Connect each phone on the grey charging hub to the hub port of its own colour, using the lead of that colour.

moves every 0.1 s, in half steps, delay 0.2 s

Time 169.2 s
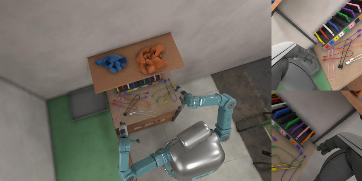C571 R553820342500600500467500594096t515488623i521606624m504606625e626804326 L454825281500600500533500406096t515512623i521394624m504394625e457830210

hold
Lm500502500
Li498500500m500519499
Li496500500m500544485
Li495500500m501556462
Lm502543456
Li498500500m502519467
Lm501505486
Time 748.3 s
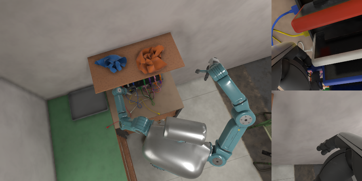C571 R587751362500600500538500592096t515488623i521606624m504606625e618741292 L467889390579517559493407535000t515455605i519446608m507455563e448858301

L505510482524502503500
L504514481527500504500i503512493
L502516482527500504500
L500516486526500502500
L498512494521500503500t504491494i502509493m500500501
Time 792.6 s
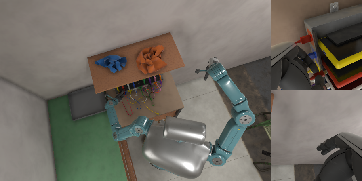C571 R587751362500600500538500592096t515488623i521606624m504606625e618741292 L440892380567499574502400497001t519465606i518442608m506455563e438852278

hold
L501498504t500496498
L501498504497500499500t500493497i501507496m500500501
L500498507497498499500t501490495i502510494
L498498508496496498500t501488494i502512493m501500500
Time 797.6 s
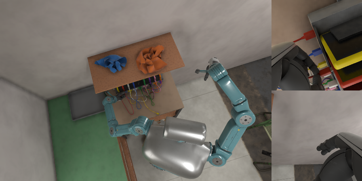C571 R587751362500600500538500592096t515488623i521606624m504606625e618741292 L443892378579507561498401513000t516461605i519448607m506456565e432848286

L493492522492500498500m500499499
L493492522494500499500
hold
hold
L497494517501500502500
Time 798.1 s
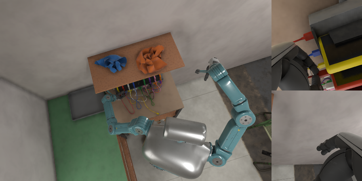C571 R587751361500600500538500592096t515488623i521606624m504606625e618741292 L442892379579510561496402521000t514461605i519448608m506455563e430846289

hold
hold
L499498513517500503500i502510494
L500500507527500504500t504495498i501506496m500500502
L501500504521500503500t504502501i500497499m500500504
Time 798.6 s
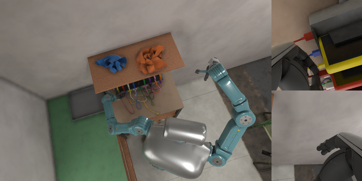C571 R587751361500600500538500592096t515488623i521606624m504606625e618741292 L442892379579509561497402518000t514461605i519448608m506455563e431846289

L501500502t503507502i499491500m500502508
L496500493t503508502i499490500m500501509
L487500485501502502500t502508502i499491501
L478494474502504506500i499497500
L474484465503508512500t500500499i500501501m500500502
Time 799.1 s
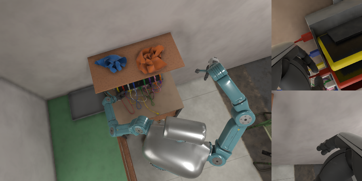C571 R587751362500600500538500592096t515488623i521606624m504606625e618741292 L442892379578504562498400509004t517468607i518439607m506457572e433848286

L475468459506520527500t500498499i500502500
L482454455508532540500
L497452459511540548500
L513462465512544550500
L527474475512548547500
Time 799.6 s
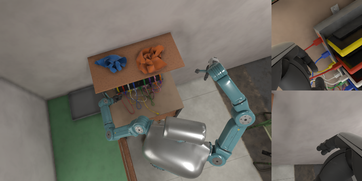C571 R587751362500600500538500592096t515488623i521606624m504606625e618741292 L436884367586524545527404500006t518468606i518438608m507457574e426840276

L538482482513550544500
L545486484516552542500
L546488486520552540500
L546488486523550538500e489478491
L548490485526550535500
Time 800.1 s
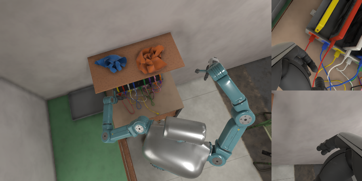C571 R587751362500600500538500592096t515488623i521606624m504606625e618741292 L445880361583553515555421472006t518468606i518438608m507457574e422833273

L552494484529552533500
L561500483532552529500e514512474
L573508480534552525500e528530469
L584516478536552522500
L588520477538552518500
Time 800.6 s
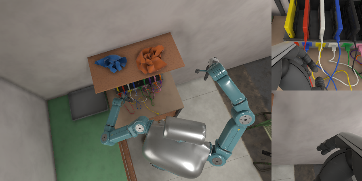C571 R587751362500600500538500592096t515488623i521606624m504606625e618741292 L458880356565576497552452430006t518468606i518438608m507457574e422831269

L589522474539550515500
L589522474539550512500
L589524474539552508500
L585530469530552502500
L581538463518552498500
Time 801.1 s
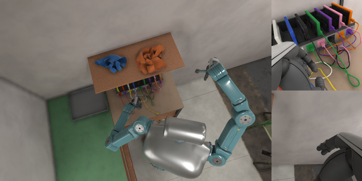C571 R587751362500600500538500592096t515488623i521606624m504606625e618741292 L483886349551586499512492401006t518468606i518438608m507457574e429837260

L579544457506550498500
L578548455502548499500
L570550458500542500500
L560552464500534500500
L542546477499518498500
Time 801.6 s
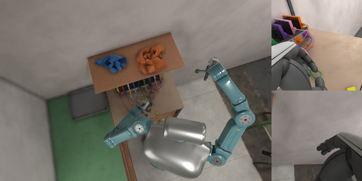C571 R587751362500600500538500592096t515488623i521606624m504606625e618741292 L502897339548587486472501404006t518468606i518438608m507457574e426837268

L525536488497506499500
L511520495
hold
L500502500500500500500
hold
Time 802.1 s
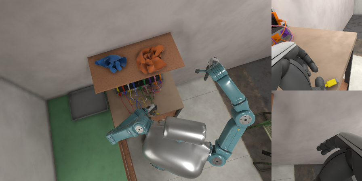C571 R587751362500600500538500592096t515488623i521606624m504606625e618741292 L510905334546586480460500408006t518468606i518438608m507457574e428842274

hold
L501504494509500496500
L502510489519500492500
L505518482527500487500
L506522484532500486500
L508522487524500489500
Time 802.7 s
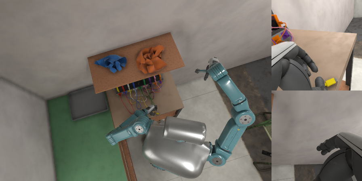C571 R587751362500600500538500592096t515488623i521606624m504606625e618741292 L511907333548586486460507408006t518468606i518438608m507457574e429842272

L512522492513500494500
L515524497
L516522499502500499500
L514518500
L510516501t499499500i500503500
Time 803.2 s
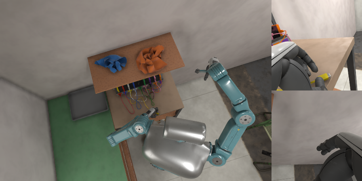C571 R587751362500600500538500592096t515488623i521606624m504606625e618741292 L514912331555583500462526411006t518468606i518438608m507457574e430843270

L506510501t500496500i501505500
L503508501
Li500505500
L500508500t499502500i500502499
Lt499498499i501505497m500500498
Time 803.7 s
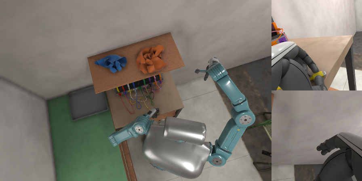C571 R587751362500600500538500592096t515488623i521606624m504606625e618741292 L516915331556583501462526411001t519465605i519442608m507457574e432845271

Lt499495498i501507495m500500497
Lt499494498i501508495m500500497
Lt499493498i502509495m500500497
Lm500500497
L500500500m500500497
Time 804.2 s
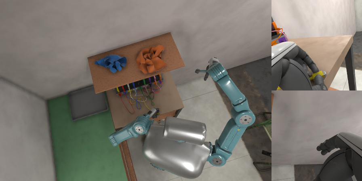C571 R587751362500600500538500592096t515488623i521606624m504606625e618741292 L516915331556583501462526411001t519465604i518442608m507457572e432845271

Lm500500497
hold
Lm500500497
L500500500
Lm500500497
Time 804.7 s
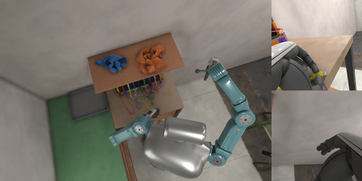C571 R587751362500600500538500592096t515488623i521606624m504606625e618741292 L516915331555583501462526411001t519465605i519442608m507457567e432845271

hold
hold
Lm500499498
L500502500497498502500t500496499i500505498m500499499
L500504500489498505500t501500500i500501500m500500501
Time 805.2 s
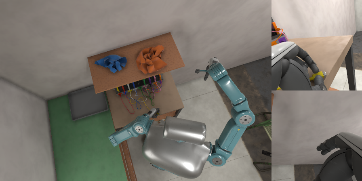C571 R587751362500600500538500592096t515488623i521606624m504606625e618741292 L516915331555583500462526411001t518465606i519442608m507457564e432845270

L501506502481498508500t500501500i500499500
L499506503478498510500t500502500i500498499
L501504502478500510500t499503500i500497499
L501504502484500508500t499503501i500498500
L501504502491500504500t499498501i500504499m500500509
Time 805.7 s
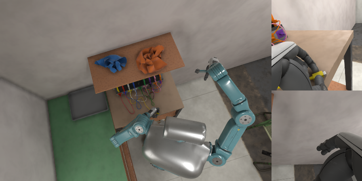C571 R587751362500600500538500592096t515488623i521606624m504606625e618741292 L516916331551586490462512408002t519466605i518441608m507456565e435847269

Lt500495500i501507498m500500506
L500504500t500492498i502509496m500499502
L501506502t500492497m500500497
Li501507496
L500506500m500500497
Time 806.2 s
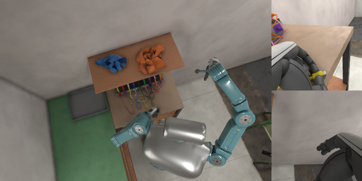C571 R587751362500600500538500592096t515488623i521606624m504606625e618741292 L516916331548586485462505408001t519465605i519442607m507456570e436848269

Lm500500497
Li501508496m500500497
hold
Lm500499498
hold
L500504500
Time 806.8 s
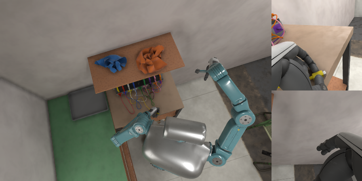C571 R587751362500600500538500592096t515488623i521606624m504606625e618741292 L516916331548586485462505408001t519465605i519442608m507456564e436848270

L500502500
L498498501
L497492502
L492484503t500494498i501506497m500499499
L486478507500496500500t499497499i500504498
L480474513498494501500t499498499i500503498
L473474521496486501500
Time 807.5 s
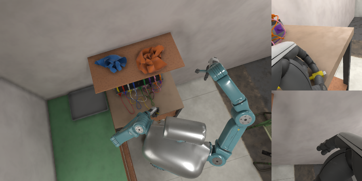C571 R587751362500600500538500592096t515488623i521606624m504606625e618741292 L515914332548586485462505408001t519465606i519442608m507455563e435847269

L469476526494482502500m500501501
L473480525494482502500t501496499i501504498
L482486519496486501500
L491492511498492501500
hold
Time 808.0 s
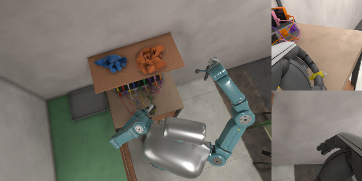C571 R587751362500600500538500592096t515488623i521606624m504606625e618741292 L509908337549586487473501404001t518465606i518442608m507455563e435846266

hold
hold
hold
L498498501500498500500
L486486504500490500500
L472472509500482500500
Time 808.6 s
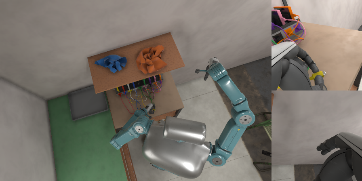C571 R587751362500600500538500592096t515488623i521606624m504606625e618741292 L507907338549586488476500403001t519465606i519442608m507456563e435846265

L456456513500472500500
L443444519500464500500
L435442522497460499500t500496498
L432446521493460500500t500495498i500505498
L430456518484460498500t501494497i501506497
